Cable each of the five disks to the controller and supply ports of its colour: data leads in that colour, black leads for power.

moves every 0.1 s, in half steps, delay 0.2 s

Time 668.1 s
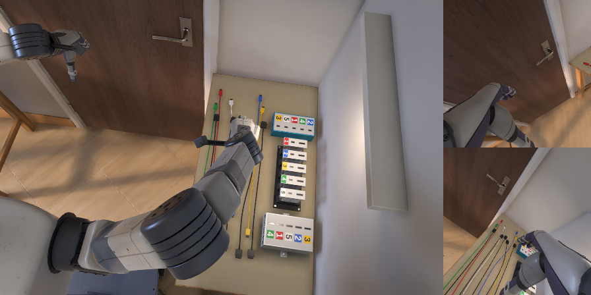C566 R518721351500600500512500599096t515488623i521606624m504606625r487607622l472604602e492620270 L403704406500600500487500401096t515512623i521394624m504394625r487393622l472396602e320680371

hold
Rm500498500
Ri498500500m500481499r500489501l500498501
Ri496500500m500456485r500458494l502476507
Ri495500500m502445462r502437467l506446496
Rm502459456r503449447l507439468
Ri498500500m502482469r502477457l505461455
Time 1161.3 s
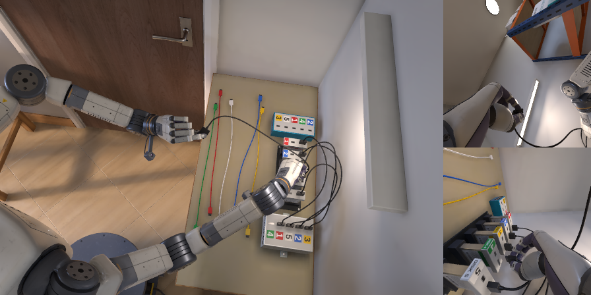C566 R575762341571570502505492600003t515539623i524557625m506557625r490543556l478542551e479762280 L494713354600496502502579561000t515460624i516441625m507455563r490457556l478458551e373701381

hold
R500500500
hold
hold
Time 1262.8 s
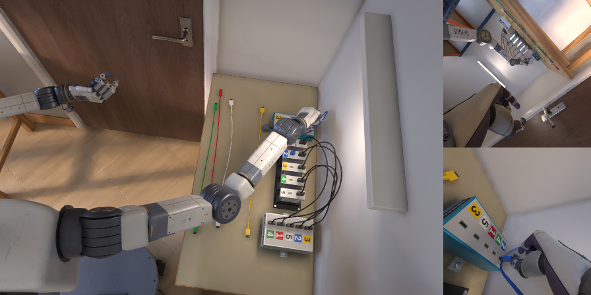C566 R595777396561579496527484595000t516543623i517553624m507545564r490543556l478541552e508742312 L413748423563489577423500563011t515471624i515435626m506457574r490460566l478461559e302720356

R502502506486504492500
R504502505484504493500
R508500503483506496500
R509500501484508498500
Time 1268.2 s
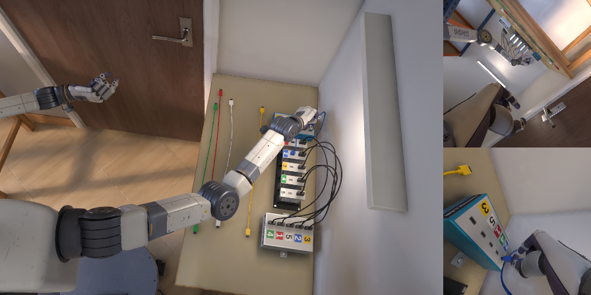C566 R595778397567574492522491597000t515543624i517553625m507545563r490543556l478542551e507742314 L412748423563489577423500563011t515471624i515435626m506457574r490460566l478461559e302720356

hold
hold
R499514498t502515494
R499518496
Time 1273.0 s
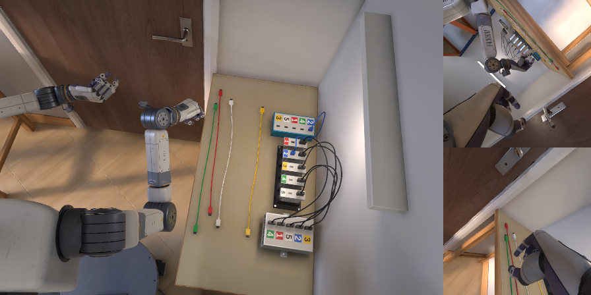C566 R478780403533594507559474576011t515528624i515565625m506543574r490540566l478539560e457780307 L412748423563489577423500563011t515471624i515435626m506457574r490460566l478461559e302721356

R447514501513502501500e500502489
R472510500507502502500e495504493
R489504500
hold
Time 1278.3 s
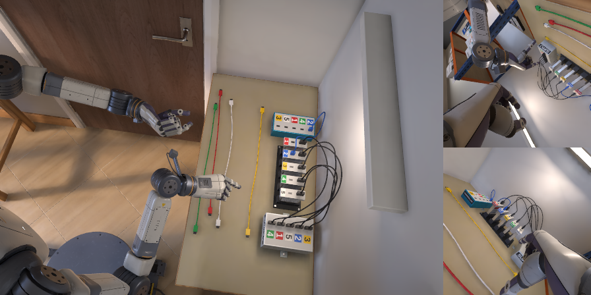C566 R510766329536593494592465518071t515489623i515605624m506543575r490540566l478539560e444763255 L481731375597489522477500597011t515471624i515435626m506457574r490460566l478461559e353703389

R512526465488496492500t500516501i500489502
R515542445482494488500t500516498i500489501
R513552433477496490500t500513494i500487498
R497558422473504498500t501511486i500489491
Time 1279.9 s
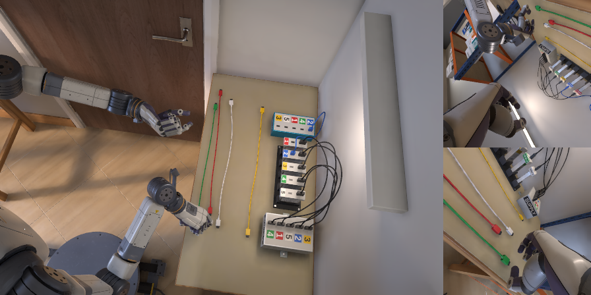C566 R488792303495593463599500487013t517526605i518566606m506543573r490540565l479539559e428767253 L481731375597489523477500597011t515471624i515435626m506457574r490460566l478461559e353703389

Rt500496502i499505503m500500502l500500501
hold
hold
R502512499
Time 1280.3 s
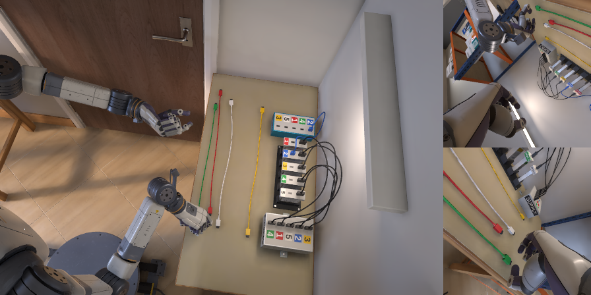C566 R488792303495593463599500488015t517525606i517568608m506543574r490540566l479539560e428767253 L481731375597489523477500597011t515471624i515435626m506457574r490460566l478461559e353703389

R504524499502500499500
R504534499
R504534500
R502530499499498498500
R500522500
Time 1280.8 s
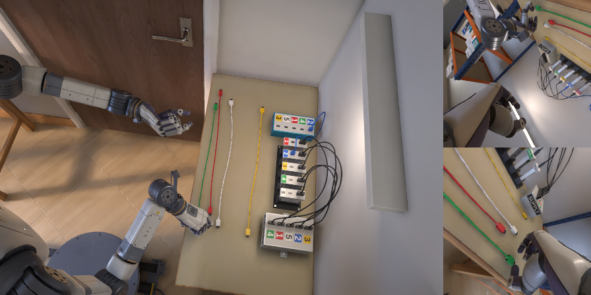C566 R489797303495593463599500488016t517525606i517568608m506543574r490540566l479539560e427767252 L481731375597489523477500597011t515471624i515435626m506457574r490460566l478461559e353703389

R500514500
R500510500
R500508500
hold
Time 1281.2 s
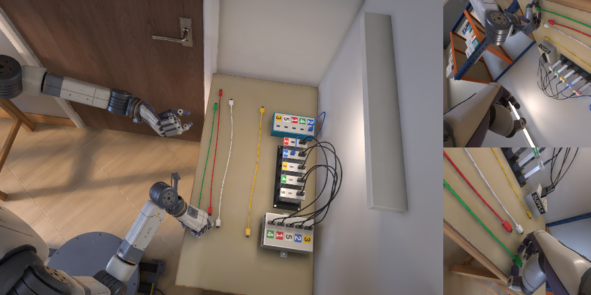C566 R489801303497593463599499488015t517525606i517568608m506543574r490540566l479539560e427767251 L481731375597489522477500597011t515471624i515435626m506457574r490460566l478461559e353703389

R498508501
Rt501505500i501496500
hold
hold
Ri500496500
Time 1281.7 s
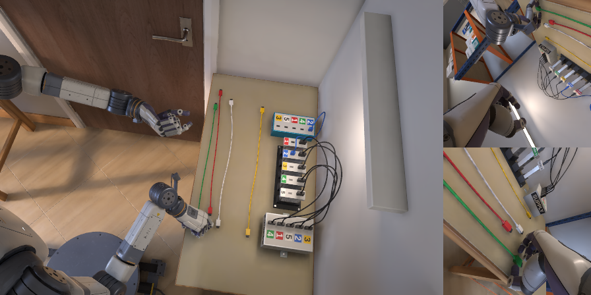C566 R489801303497593463599499488014t517527606i517568607m506543574r490540566l479539560e427767251 L481731375597489522477499597011t515471624i515435626m506457574r490460566l478461559e353703389

R498508501
Rt500499500i500500501
Rt501504498i501494498m500500499r500500498l500500499
Rt501511495i502488495m500500497r500500497l501500497
Rt502516493i503484493
Rt502513495m500500497r500500497l501501497
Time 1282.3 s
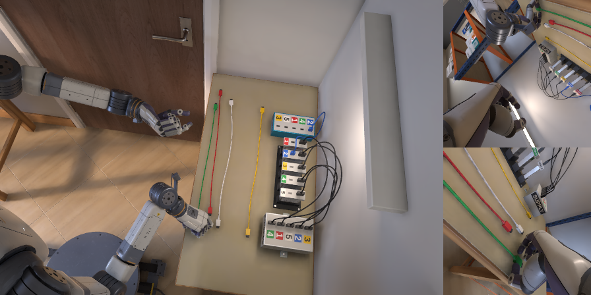C566 R489801303497593463599499488008t517531605i518563606m506543573r490540565l478539559e427767251 L481731375597489522477500597011t515471624i515435626m506457574r490460566l478461559e353703389

R498502501t502513495i502488495m500500497r500500497l501500497
R500498500t502513494i502487494m500500497l500500498
R500494500t502514493i503486493m500500497r500500497l500500498
R499488498i503485492m500500497l500500498
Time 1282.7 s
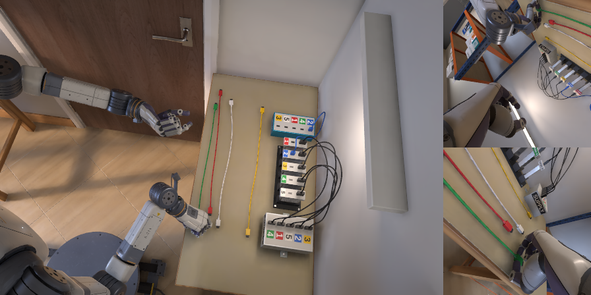C566 R489801303497593463599499488003t517534605i518561606m506543569r490540561l479539555e427767252 L481731375597489522477500597011t515471624i515435626m506457574r490460566l478461559e353703389

R500482500t501511495i502488495m500500497r500501497l500501498
R500480500t501506497i498493497m500500497r500501497l500501498
R500484500t501505497m500500497l500501498
Rm500501498r500501498
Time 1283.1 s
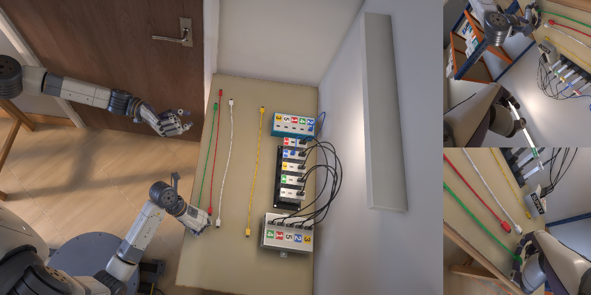C566 R489799303496593463599499489002t517534606i520560607m506544566r490540558l479540553e427767252 L481731375597489522477500597011t515471624i515435626m506457574r490460566l478461559e353703389

Ri501494497l500501499
R500500500
Rm500501499r499502500
Rt501508497i501492497
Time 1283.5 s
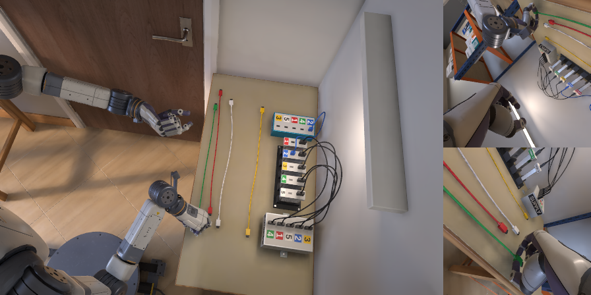C566 R489797303496593463599499488003t518534606i519560607m506544563r490541556l478541551e427767252 L481731375597489523477500597011t515471624i515435626m506457574r490460566l478461559e353703389

hold
hold
R501482502503500501500 L505516496499504498500
R503462507507500502500 L511534489496508495500
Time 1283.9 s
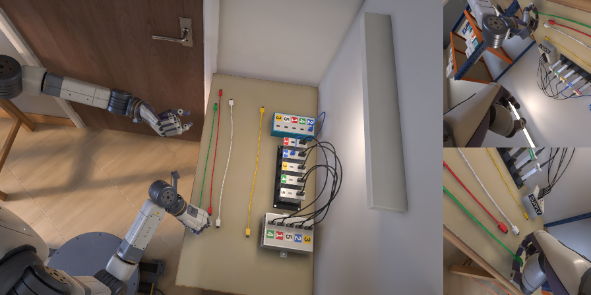C566 R489797303496593463599499488004t518534606i519559608m506545562r490543556l478542551e427767252 L481731375597489523477500597011t515471624i515435626m506457574r490460566l478461559e353703389

R510454520517496504500e514498508 L518556480493514494500
R517458532528494506500 L522570474491516493500
R522474541539492506500 L526580466488516492500
R524490544543492507500e510498492 L523586459484516493500
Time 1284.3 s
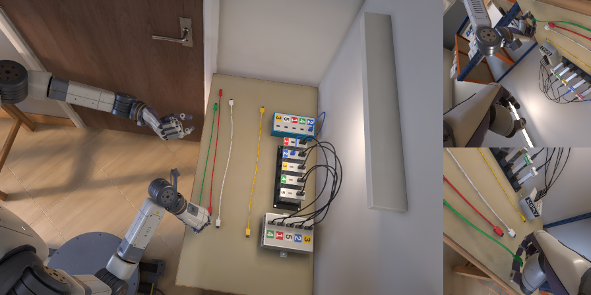C566 R490790306495595470599502490004t518534606i519559608m506545562r490543556l478542551e429767254 L484738372598487516484503599011t515471624i515435626m506457574r490460566l478461559e360710384

R524504546545490506500e527496470 L518582452481512496500
R526512546547490505500t500509496i501492495e538494455 L513580446480506499500
R524518546547492510500t501511495i502490494e541492452 L508574437475500503500
R523518547546494512500t501512494i502489493e531494464 L502566433472494506500
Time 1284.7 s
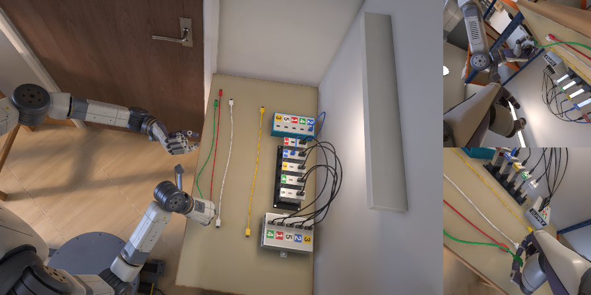C566 R495789316492600499600508498004t518534606i519559608m506545562r490543556l478542551e433766249 L488755364598484508494515599011t515471624i515435626m506457574r490460566l478461559e371723371

R521512550543496518500t501514493i502487492e518496491 L492550430470488512500
R518508551540500525500t502515492i502486491e521494505 L484540431470482516500
R513494551532504533500t502517490i503484490e539490517 L480528433470478518500
R510486543522506539500e541488533 L480522433471476520500
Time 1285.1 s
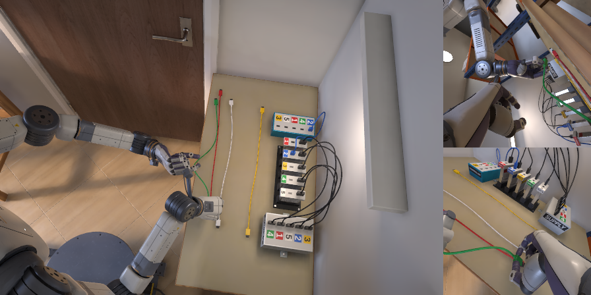C566 R500792327482594529598517505004t517534606i518559608m506545562r490543556l478542551e439765246 L487767350598492516488533594011t515471624i515435626m506457574r490460566l478461559e368733365

R505476535508508544500e537486552 L485520435471476520500
R498470527500510545500t501513493i500488492r500500499 L491520439471476520500
R493468520493510543500t501510495i500490494 L509526451473478519500
R492472514491510538500t501507497i500492496 L523526465477482518500
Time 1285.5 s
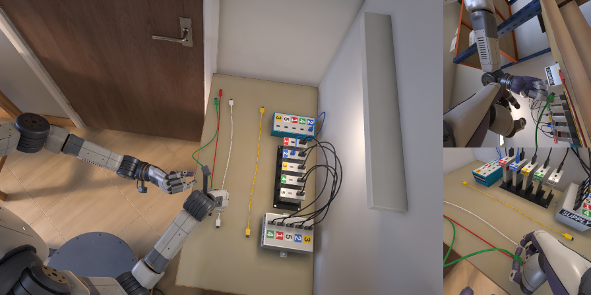C566 R500788336459581542590543504003t517534606i520559608m506545562r490543556l478542551e447762255 L484773338594511532467548581011t515471624i515435626m506457574r490460566l478461559e357745360

R493478509490508530500 L533522485485488510500
R493484505491504521500 L532516500493494505500
R496490501495502510500 L522508507
hold
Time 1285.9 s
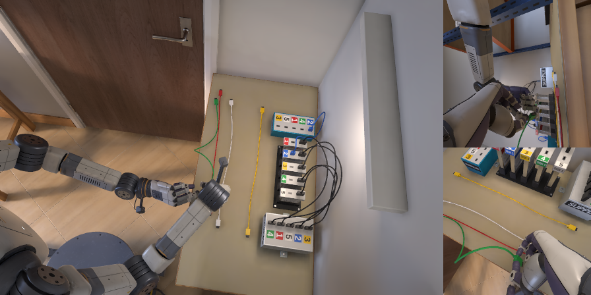C566 R498782338443572541577563496004t517534606i518559608m506545562r490543556l478542551e451759264 L488778332588525540454555570011t515471624i515435626m506457574r490460566l478461559e360750350

hold
hold
hold
hold
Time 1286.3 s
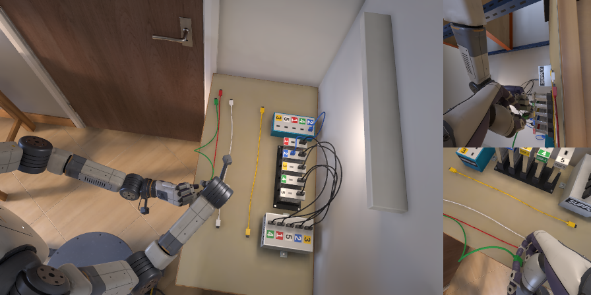C566 R498781339442570540575566495004t517534606i518559608m506545562r490543556l478542551e452759264 L490779333588525540453554570011t515471624i515435626m506457574r490460566l478461559e361749350

L508502505496498500500t500497499i500504499
L516504509494496500500t500491498i501510497m500500498r500500498l501500499
L523506510494496500500t500497499i500504499m501500500r500500499l501500500
L524506512496496500500t501493498i501507498m500500498r500500498l501500499
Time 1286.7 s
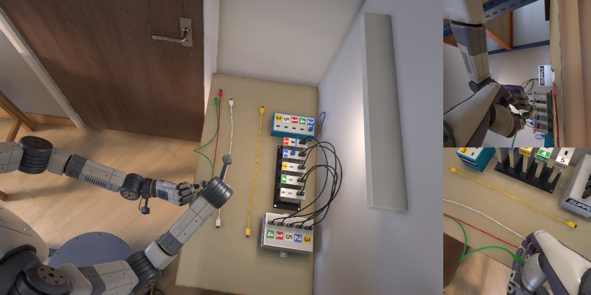C566 R498781339442571540575565495004t517534606i518559608m506545562r490543556l478542551e452759264 L491779334588526540452556568006t515468624i515439625m506457574r490460566l478461559e363749349

L521506511t501489497i502510497m500500497r500500497l500500497
L516504507t501488496i502512496l500500497
Rt501508496i502491494 L508502505m500500497r500500497
Rt501509495i502489493 Lt501491497i501509497m500500497r500500497l501499498
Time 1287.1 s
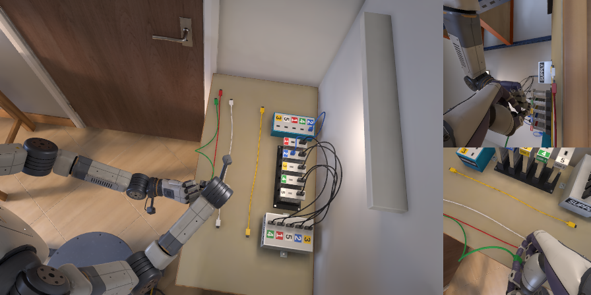C566 R498781339442571540576565495003t517534606i518560608m506545562r490543556l478542551e452759264 L495780336587527541451557566000t515463622i517444623m506457571r490460562l479461556e368747347

Rt501511495i503487492 Lt501494498i501506498m500500497l501499498
Rt501512494i503485491 Lt501493498i501507498m500500497r500499497l500499498
Rt501514493i503484490 Lt502490497i502510497m500500497l500500498
Rt502515492i502483488 Lt502489497m500500497r500499497l500500498
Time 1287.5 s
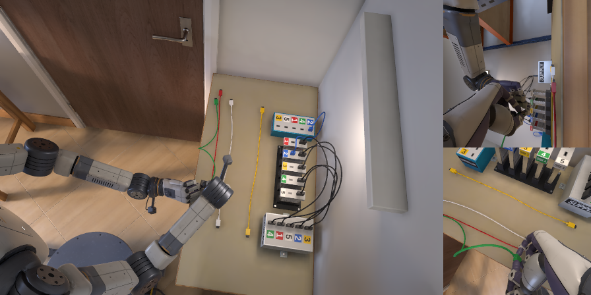C566 R498781339442571540576565495003t518535606i520560608m506545562r490543556l478542551e452759264 L496780336587527541451557566000t515463622i516444623m506456567r490460559l479460554e368747347

Lt503487496i502511496m500500497l500499498
R496500501 Lm500499498r500499498
hold
hold
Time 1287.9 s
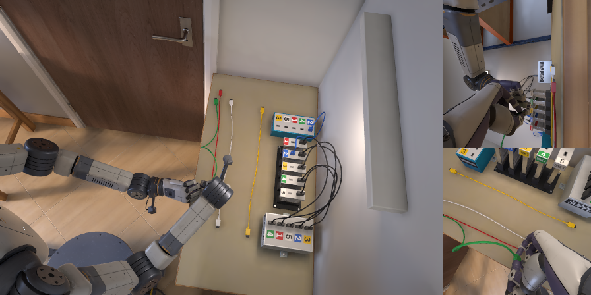C566 R498781339442571540576565495003t517535606i518561608m506545562r490543556l478542551e452759264 L496780336587527541451557566000t515463623i517445624m506456564r490459557l478459551e368747347

Lm500499499r499498499
hold
hold
hold
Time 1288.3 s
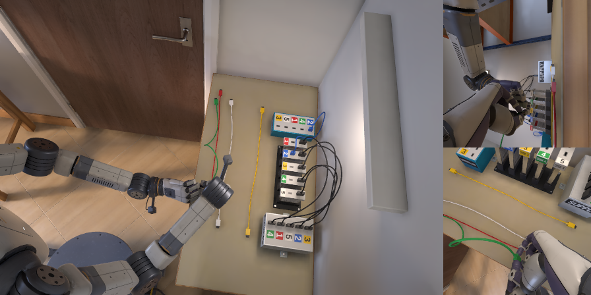C566 R498781339442571540576565495003t517535606i518561608m506545562r490543556l478542551e452759264 L496780336587527541451557566000t515463623i517445624m506455563r490457556l478459551e368747347

hold
Lt502488496i501509497
Lt501495499i500504499
Lt500501500i500499500
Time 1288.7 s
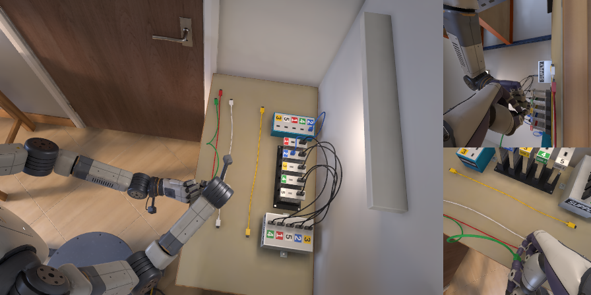C566 R498781339442571540576565495003t517535606i518561608m506545562r490543556l478542551e452759264 L496780336587527541451557566000t515463623i517445624m506455562r490457556l478459551e368747347

Lt500502500i500498500
hold
Rt501514492i504483489
Rt500509495i503487492
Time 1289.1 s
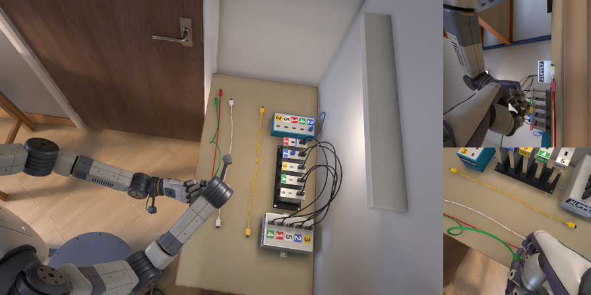C566 R498781339442571540575565495003t518535606i518560608m506545562r490543556l478542551e452759264 L496780336587527541451557566002t515466623i517443624m506455562r490457556l478459551e368747347

Rt499505497i502491494 L504502500
L508502505
Rt500506498i501491495 L508502505
Rt500507497
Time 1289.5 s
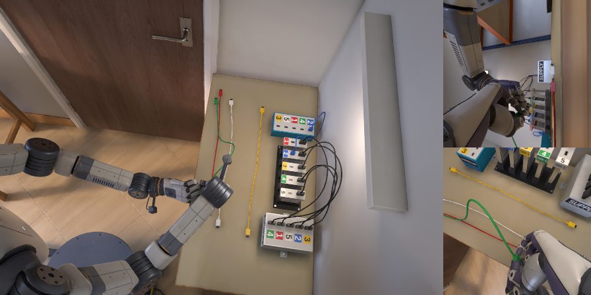C566 R498781339442571540575565495004t518534606i519560607m506545562r490543556l478542551e452759264 L497781336587526541451557566003t515466623i517443624m506455562r490457556l478459551e369746347

Rt500509496i502489494
Rt500511495i502488493
Rt500513494i502486492 Lt500503501i499500501m500502512r500503511l501502508
Rt500514493i501485490
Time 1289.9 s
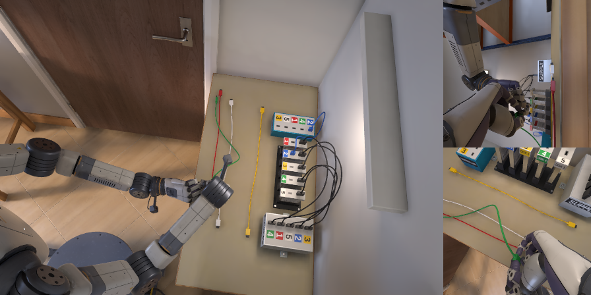C566 R498781339441570540575566495003t518534606i520560607m506545562r490543556l478542551e452759265 L497781336587526541452557566003t515466623i517443624m506455562r490457556l478459551e370746346

Rt501515492i502483489 Lt500503501
Li500503501
hold
Rt500516491 Lt500497499i500502499
